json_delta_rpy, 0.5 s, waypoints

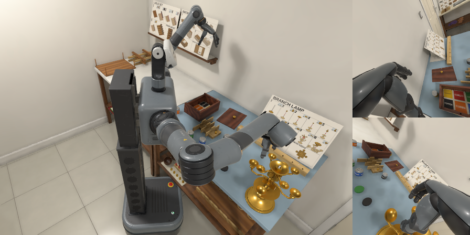R 517 -250 309, 0 1 -100, 55 83 1, 57, tips 17 10 124, 27 83 124, 6 83 124, -13 40 67. L 399 549 496, 1 0 -100, -98 20 -1, 96, tips 17 13 122, 29 -106 123, 6 -107 125, -18 -107 121. Base. Camera 40 -809 966, 10 77 -63, 100 -9 5

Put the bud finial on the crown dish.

{"right": {"position": {"x": -76.8, "y": 109.9, "z": -43.1}, "rotation": {"roll": -0.6, "pitch": 0.0, "yaw": 35.8}, "grip": 0.47, "thumb": {"thumb_x": 0.0, "thumb_y": 7.1, "thumb_z": 0.1}, "index": {"index_x": -0.4, "index_y": -4.8, "index_z": 0.0}, "middle": {"middle_x": 0.0, "middle_y": -3.4, "middle_z": 0.1}, "ring": {"ring_x": 0.0, "ring_y": 0.0, "ring_z": 1.0}}, "left": {"position": {"x": 0.5, "y": -0.2, "z": -0.1}, "rotation": {"roll": 0.0, "pitch": 0.1, "yaw": 0.0}, "thumb": {"thumb_x": 0.0, "thumb_y": -0.1, "thumb_z": 0.0}}}
